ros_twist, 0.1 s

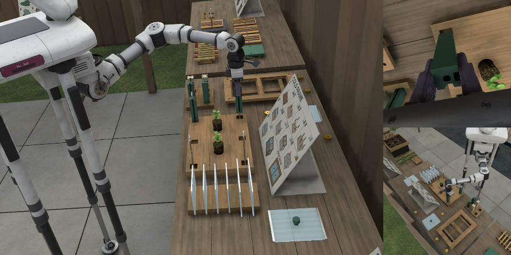R 763 -281 176, 0 0 -100, -60 -80 0, 28. Base. Camera -204 -1475 1058, 42 71 -56, 81 -57 -11

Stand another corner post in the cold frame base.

twist: {linear: {x: 0.000, y: 0.001, z: -0.023}, angular: {x: 0.00, y: 0.00, z: 0.00}}
gripper: {position: 0.000}
cmd_vel: {linear: {x: 0.000, y: 0.000}, angular: {z: 0.00}}
